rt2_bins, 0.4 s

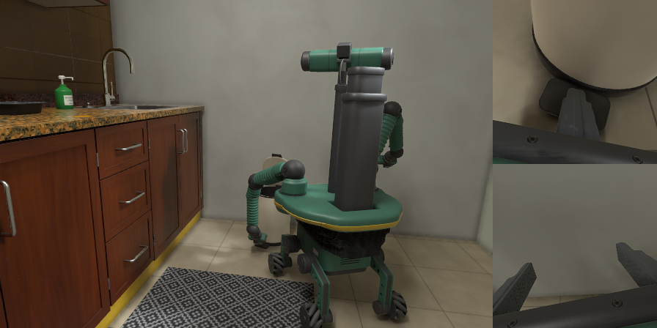R 427 -546 552, 83 -22 -50, -26 -97 0, 110. L 540 197 33, 61 -41 -68, -56 -83 0, 0. Base. Camera -1279 755 992, 95 -23 -22, -24 -97 1

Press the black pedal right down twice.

0 128 128 128 128 128 128 0 128 128 131 128 128 128 255 128 128 128
